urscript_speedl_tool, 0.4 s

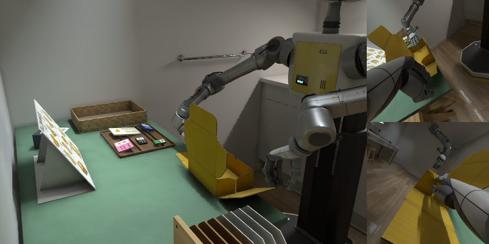R 79 596 1208, 20 89 -40, 38 -45 -81, 39, tips 31 105 101, 29 154 106, 4 166 110, -19 156 106. L 296 469 790, 3 100 -5, 48 -6 -88, 21, tips 16 -32 134, 24 -69 136, 6 -70 135, -12 -70 132. Base. Camera 1396, 0 33 95, 100 0 0

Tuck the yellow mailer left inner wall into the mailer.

speedl(in_tool([0.000, 0.000, 0.000, 0.00, 0.00, 0.00]), a=5) # right
rq_move(197) # right
set_thumb([0.000, 0.000, 0.000]) # right
set_index([0.000, 0.000, 0.000]) # right
set_middle([0.000, 0.000, 0.000]) # right
set_ring([-0.002, 0.002, -0.005]) # right
speedl(in_tool([-0.002, -0.007, 0.139, 0.00, -0.02, 0.06]), a=5) # left
rq_move(202) # left
set_thumb([0.000, 0.000, 0.000]) # left
set_index([0.000, 0.000, 0.000]) # left
set_middle([0.000, 0.000, 0.000]) # left
set_ring([0.000, 0.000, 0.000]) # left
set_base([0.000, 0.000, 0.000])
